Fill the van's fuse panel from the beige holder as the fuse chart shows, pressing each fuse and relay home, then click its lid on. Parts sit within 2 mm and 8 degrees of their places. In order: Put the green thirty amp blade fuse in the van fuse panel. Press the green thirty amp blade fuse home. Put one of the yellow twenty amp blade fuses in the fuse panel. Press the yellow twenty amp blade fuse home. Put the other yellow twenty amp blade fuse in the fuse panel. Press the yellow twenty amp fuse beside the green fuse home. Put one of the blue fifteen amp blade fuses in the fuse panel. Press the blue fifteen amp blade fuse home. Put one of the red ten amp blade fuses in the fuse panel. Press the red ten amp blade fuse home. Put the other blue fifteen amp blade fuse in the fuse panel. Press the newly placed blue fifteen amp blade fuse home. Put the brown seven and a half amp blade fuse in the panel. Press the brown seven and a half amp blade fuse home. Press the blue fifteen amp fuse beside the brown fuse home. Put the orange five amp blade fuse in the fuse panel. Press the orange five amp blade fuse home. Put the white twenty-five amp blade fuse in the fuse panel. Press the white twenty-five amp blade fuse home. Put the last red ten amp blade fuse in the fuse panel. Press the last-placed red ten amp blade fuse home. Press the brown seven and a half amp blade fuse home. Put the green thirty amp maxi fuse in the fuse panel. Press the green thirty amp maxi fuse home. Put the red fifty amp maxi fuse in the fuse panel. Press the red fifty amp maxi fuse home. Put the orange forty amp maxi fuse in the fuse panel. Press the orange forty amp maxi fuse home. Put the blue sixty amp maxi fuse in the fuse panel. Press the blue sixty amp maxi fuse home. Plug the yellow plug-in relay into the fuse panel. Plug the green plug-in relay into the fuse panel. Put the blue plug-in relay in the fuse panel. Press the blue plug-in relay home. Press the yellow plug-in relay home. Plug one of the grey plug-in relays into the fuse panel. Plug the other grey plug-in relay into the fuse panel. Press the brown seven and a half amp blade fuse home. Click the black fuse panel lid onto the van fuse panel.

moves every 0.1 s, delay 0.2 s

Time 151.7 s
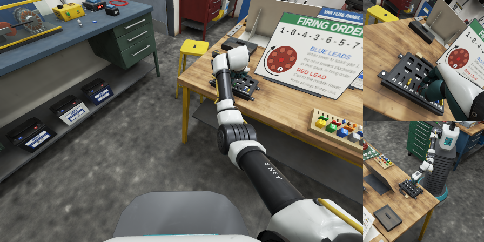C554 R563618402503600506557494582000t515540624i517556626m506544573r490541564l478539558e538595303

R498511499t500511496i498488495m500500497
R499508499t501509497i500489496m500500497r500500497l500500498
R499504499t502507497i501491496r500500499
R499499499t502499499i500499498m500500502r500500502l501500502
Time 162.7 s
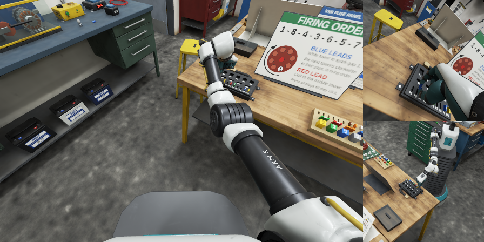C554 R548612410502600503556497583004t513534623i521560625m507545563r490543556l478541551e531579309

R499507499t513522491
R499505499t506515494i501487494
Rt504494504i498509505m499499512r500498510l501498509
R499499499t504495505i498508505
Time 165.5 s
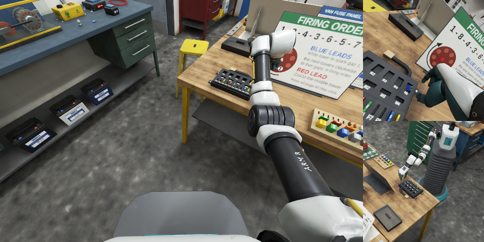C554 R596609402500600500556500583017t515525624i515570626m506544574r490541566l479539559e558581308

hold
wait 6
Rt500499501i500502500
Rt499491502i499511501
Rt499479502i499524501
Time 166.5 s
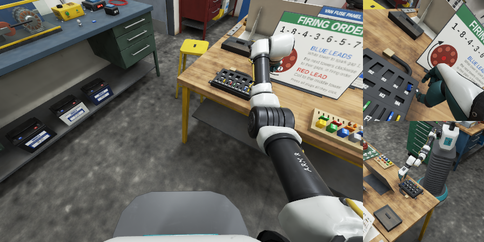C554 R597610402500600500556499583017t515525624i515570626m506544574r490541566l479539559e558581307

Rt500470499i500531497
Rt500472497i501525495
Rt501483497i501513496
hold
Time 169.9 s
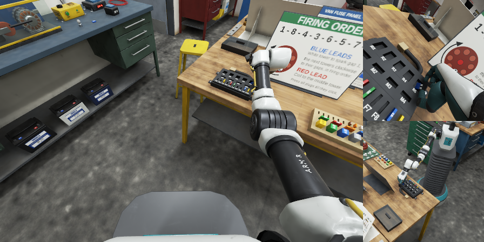C554 R595623404500600500535500594013t517527607i517566608m506544574r490541566l479539560e560583306

hold
R498500498
hold
hold
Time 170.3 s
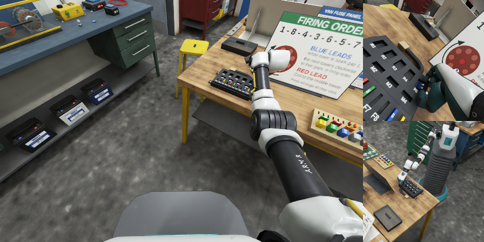C554 R595624405500600500535500594013t517527606i518566607m506544574r490541566l479539560e560583306

R498499498501500499500i500501501
R498499498503500499500t500505500i500496501
hold
Ri501495500
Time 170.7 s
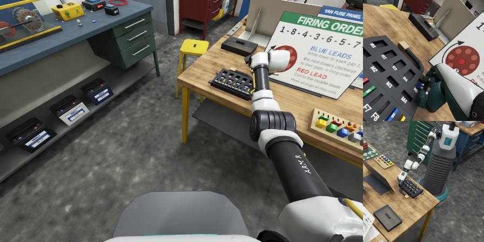C554 R595624404501600501535499594013t517527606i518566608m506544574r490541566l479539560e560583306

R499499498i501495500
Rt501501500i501495500
Rt500502500i500495500
Rt500503500i500495500
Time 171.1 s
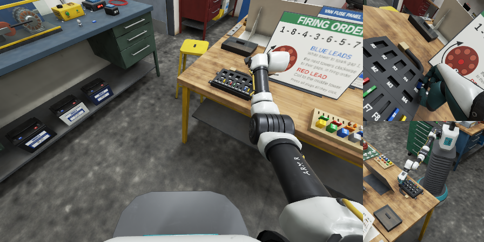C554 R595624404501600503535497594004t517532606i519559608m506543574r490541566l479539560e560586305

Rt500503500i500495500
Rt500501499i500498499r500500499l500500499
Rt501503498i501496497m500500497r500500497l500500497
Rl501500497
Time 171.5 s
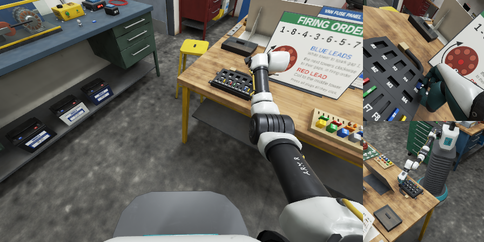C554 R595624404501600503535497594002t517533607i518557609m506543574r490541566l479539560e560586305

Rt500504498i501495498m500500497r500500497
Rt500504498m500500497r500500497l501501498
hold
Rm500500497r500500497l500500498
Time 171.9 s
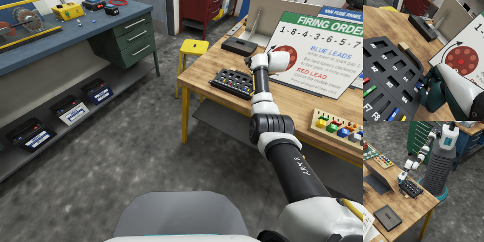C554 R595624404501600503535497594002t518533607i519558608m506544570r490540562l479539556e560586305

Rm500500497r500500497l500500498
hold
Rm500500497r500501498l500501498
R499498499
hold
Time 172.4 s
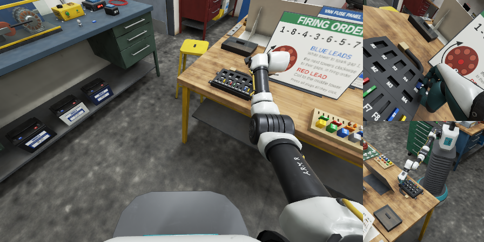C554 R595624404501600503535497594002t518533607i518558608m506544566r490541559l479540553e560586305

R499497498m500501499r499501499
hold
hold
hold
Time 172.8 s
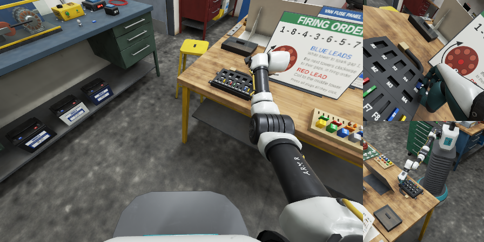C554 R595624404501600503535497594002t518533607i518558609m506544564r490542558l479541553e560586305

R499497499t500502499i501496498m500500502r500500501
R499496499l500500501
R499495499m500499503r500500502l500500502
R499495499
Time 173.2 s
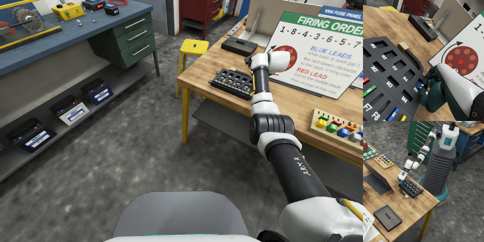C554 R595624404501600503535497594003t518533607i519558609m506544565r490542558l478541553e560586305

hold
R499497498
hold
hold
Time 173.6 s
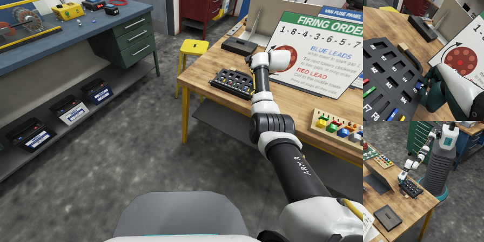C554 R595623404501600503535497594002t518533607i519557609m506543567r490542560l478541554e560585305

hold
R499496499
R499494499
R499491499
R499490498
R498487497
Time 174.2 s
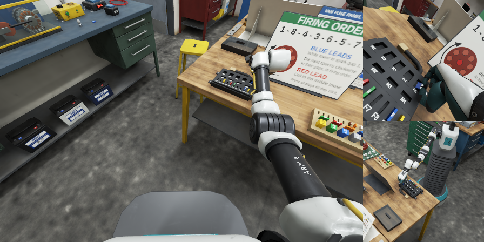C554 R595622404501600503535497594002t518533607i519557609m506543567r490542560l478541554e560585305

R497485495
R494485489500498500500
R491488481500496500500
R485492473500494500500
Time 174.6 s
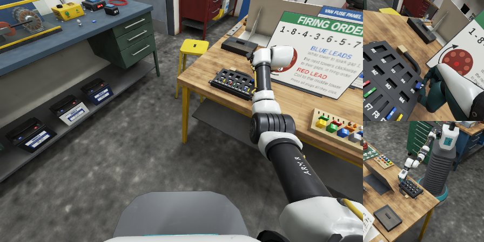C554 R595618403501600503535497594002t518533607i519557609m506543567r490542560l478541554e561587304

R480494469500493500500
R472496473499490500500
R464498480499488500500t500503499i501495497
R458498489499487500500
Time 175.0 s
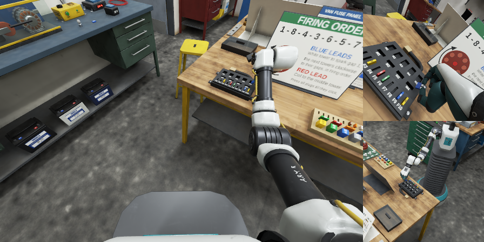C554 R589615393501600503527496596002t518533607i519557609m506544567r490542560l478541554e561599296

R456499495500488500500t500504498m500501499r500500499l501500499
R459498504500487500500i500495497m500501498
R462498511500487500500r500500498l500500498
R465497519500486500500
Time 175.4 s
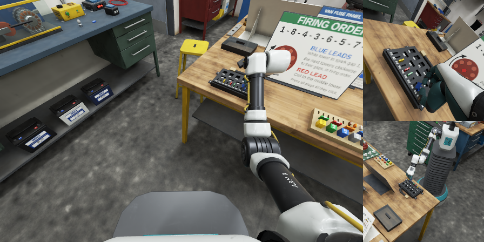C554 R575615389501600503512497599002t518533607i519557608m506544567r490542560l478541554e556603295

R466499524499486500500m500500499r500501499
R468498527500486500500
R468497528500487500500
R472498525501488500500
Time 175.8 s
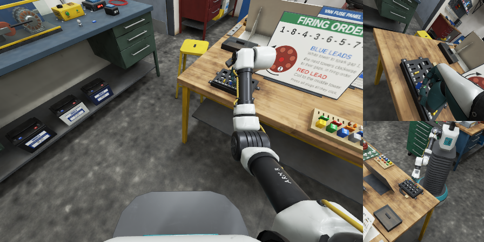C554 R559615398500600502490498600003t518533607i518557608m506544565r490542558l478541552e547595302

R475498522501489500500
R481499516500491500500
R486499511500494500500
R492503506501497500500
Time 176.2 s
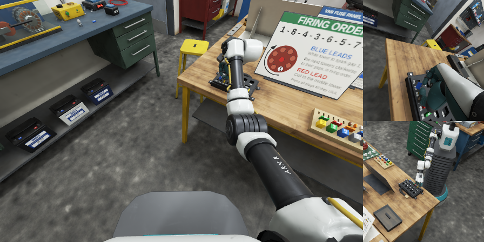C554 R548615408500600502474498597003t518533607i518557608m506544565r490543558l478541552e543583308

R495506502
R497505500
R499501499500500500500
hold
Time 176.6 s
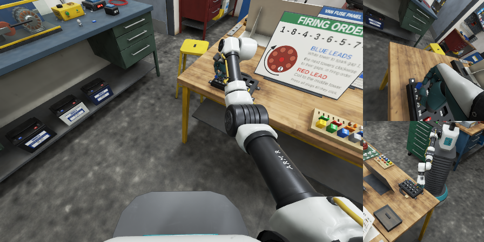C554 R545617410500600502470498595003t518533607i518557608m506544565r490543558l478541552e542581309

hold
hold
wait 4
R500502498
R501505498
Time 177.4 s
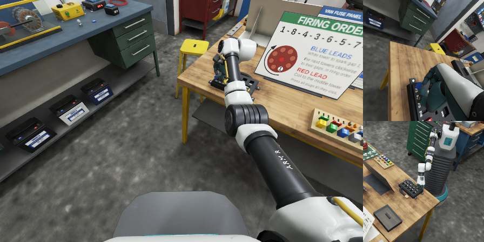C554 R545618411499600502470498595003t518533607i518557608m506544565r490543558l478541552e542581309

R501507498
R500505499
R499504499
R498503499
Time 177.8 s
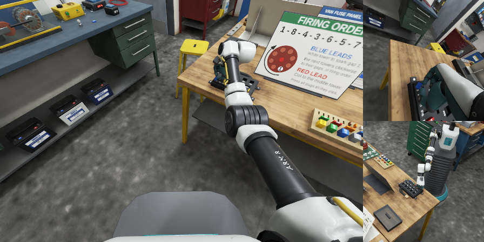C554 R546620410499600502470498595003t518533607i518557608m506544565r490543558l478541552e542581309

R498502498
R497502498
R498501498
R498501499
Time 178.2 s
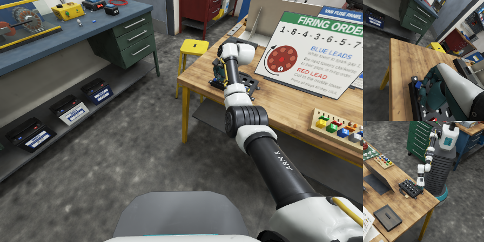C554 R546622411499600502470498595003t518533607i518557608m506544565r490543558l478541552e542582309

R498501499
Ri501496498
R498499498t500503499i500497499m500500501r500499501l501500501
Rm500500502
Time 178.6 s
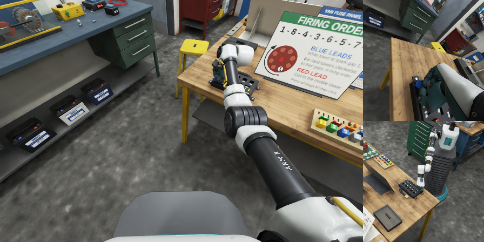C554 R545624411499600502470498595002t517533607i519556608m506544565r490543558l478541552e542582309

Rr500499502l501500502
Rm500500502
hold
hold
R500499499
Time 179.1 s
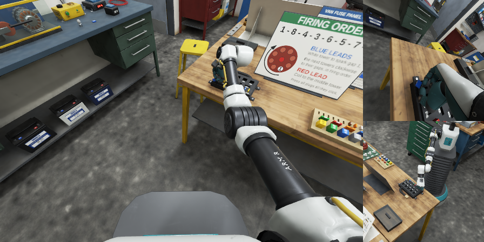C554 R545624410499600502470498595002t517533607i518556608m506544567r490541560l479541554e542582309

Rt500502499i500498499m500500501r500500501l501499501
Rt500498499i500504499m500500502r500500502l500500502
Rt500494501i499510500m500500502l500500502
R500498498t500492500i499511500m500500502r500500502l500500502
Ri499508500m500500502r500500502
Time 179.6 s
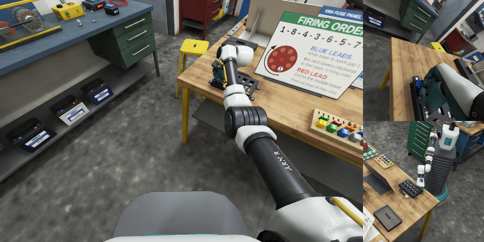C554 R545624411499600502470498595003t517533606i518558608m506544568r490541561l479540556e542582309

Rm500499505r500500502l500500502
Rr500500502l500500502
Rm500500503
R499496499r500499501l500499501
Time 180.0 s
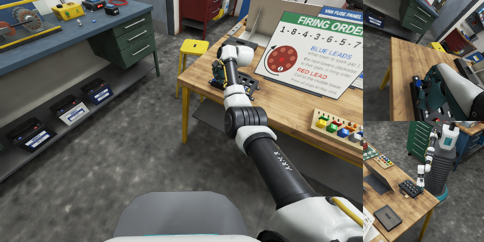C554 R545624411499600502470498595015t517526607i517568608m506543573r490541564l478540558e542582309

R499494499r500499501
R499490499
R499487498r500500501
R499481498l501500500
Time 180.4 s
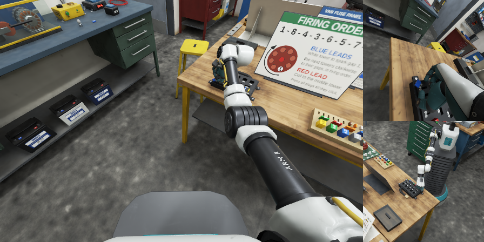C554 R545623411499600502470498595015t517526606i517568608m506544574r490540565l478539559e542582309

R499477498
R499479499
R499488498
hold
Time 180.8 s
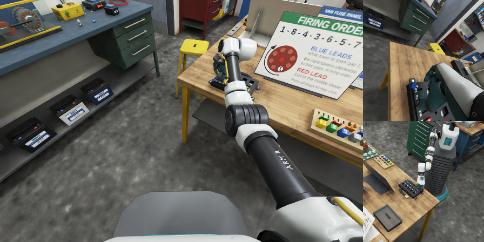C554 R545615411500600503470497595015t517526607i517568608m506544574r490541566l479539559e542580310

R499498499
hold
hold
R497498498501500496500
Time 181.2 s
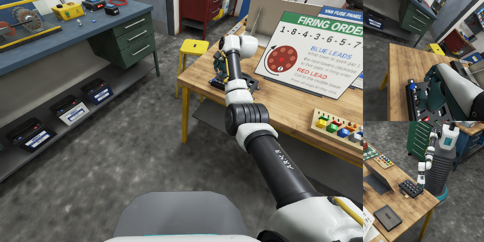C554 R545615411499600502470498595015t517526607i517568608m506544574r490541566l479539559e542580310

R495497497502501492500
R492498497503501488500
R492498497503502486500
R492497497504502484500
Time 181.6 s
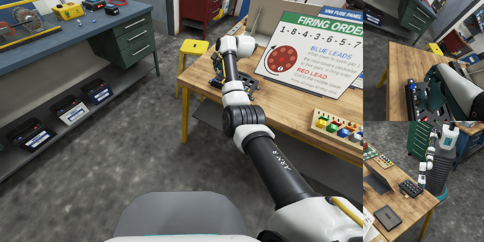C554 R545614410506600504470498596015t517526606i517568608m506544574r490541566l479539559e540581309

R492497497504502484500
R491498497504502484500
R492498497503502484500
R492498497503502484500
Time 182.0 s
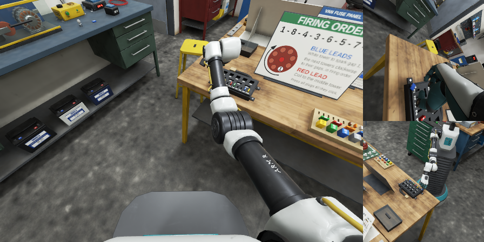C554 R543614410530595509473499596015t517526606i517568608m506544574r490541566l479539559e531586306

R492498497504502484500
R492499497504502484500
R492499497503501484500
R493498498503502484500
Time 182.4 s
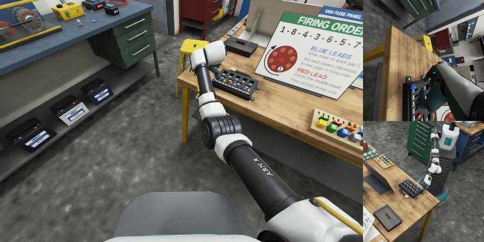C554 R541614409550586512476500597015t517526606i517568608m506544574r490541566l479539559e524588303

R492499497504502484500
R493499497504502484500
R492499497504501484500
R493499498504502484500
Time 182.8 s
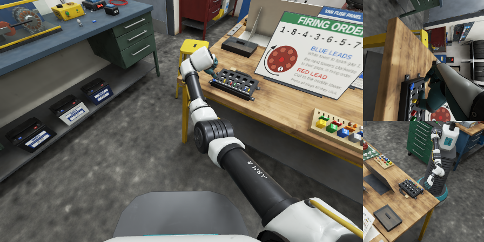C554 R539613409566574514478500598015t517526606i517568608m506544574r490541566l479539559e520589302

R493499498503502485500
R494499498503501487500
R495498498503501489500
R496500498502501491500
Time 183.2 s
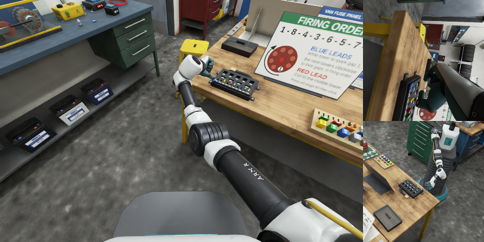C554 R537613408580557516481501598015t517526606i517568608m506544574r490541566l479539559e517590300

R497498498502501493500
R498498499
hold
hold
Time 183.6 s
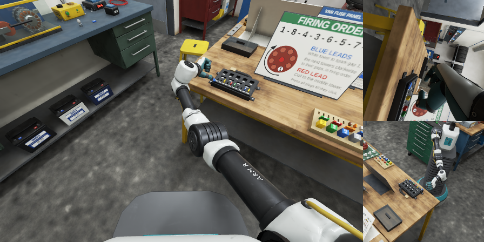C554 R536613408587547516482500598015t517526606i517568608m506544574r490541566l479539559e516590300

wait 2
Rt500498504i499504506
Rt500488514i497515515
Rt500474517i498528516
Rt500468511i499531508
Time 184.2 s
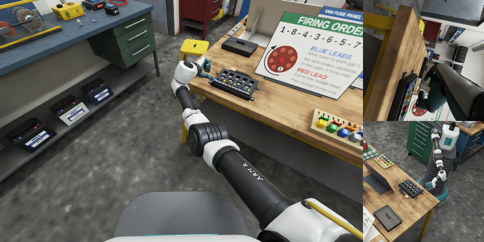C554 R536613408587547516482499598022t518522612i516574616m506544574r490541566l479539559e516590300

Rt500476503i501520501
Rt498488500
Rt498494499
hold
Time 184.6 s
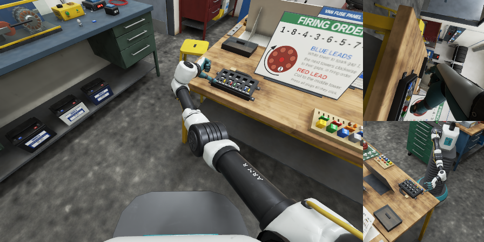C554 R536613408587547516482499598069t517490624i515605624m506544574r490541566l479539559e516590300

R500500498t499509501i500495502
R506509499t500511501i500489501
R511518500t500515501i500489501
R509515501t500512500i500488500
R504505500t500512500i500488500
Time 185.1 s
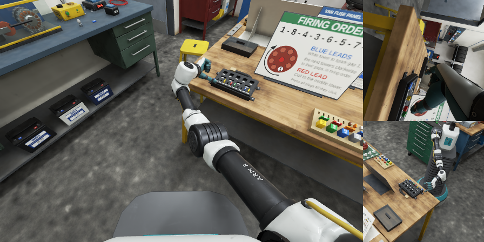C554 R538615408587547516482500598057t515498624i515596626m506544574r490541566l479539559e518591300

Rt500513500i500488500
Rt500513500i500488500
Rt500511500i500488500
Rt500509500i500489500
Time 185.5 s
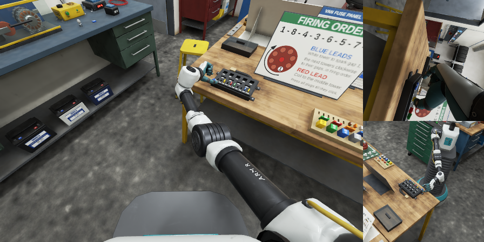C554 R539618409587547516482500598034t515513625i515582625m506544574r490541566l479539559e518591300

Rt500499500i500497500
R499498499t500505499i500493499m500500498r500500498l500500499
Rt500499500i500499500m499500500r500499500l500499500
Rt500505499i500494499m500500499r500500499l500500499
